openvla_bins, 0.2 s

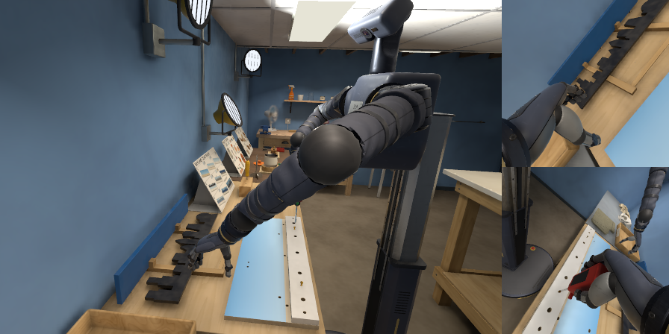R 211 98 1126, -3 96 28, -9 28 -96, 36, tips 16 21 124, 21 71 126, 4 72 125, -13 71 121, -28 67 109. L -109 291 763, -4 96 27, 91 15 -39, 84, tips 15 3 124, 21 -96 125, 4 -96 125, -13 -97 122, -28 -97 106. Base. Camera 614, 4 -96 -27

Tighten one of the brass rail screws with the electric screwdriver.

128 139 131 128 128 128 57 128 128 128 128 128 128 128 128 128 128 128 128 128 128 128 128 128 128 128 128 128 222 128 128 128 128 128 128 128 128 128 128 128 128 128 128 128 128 128 128
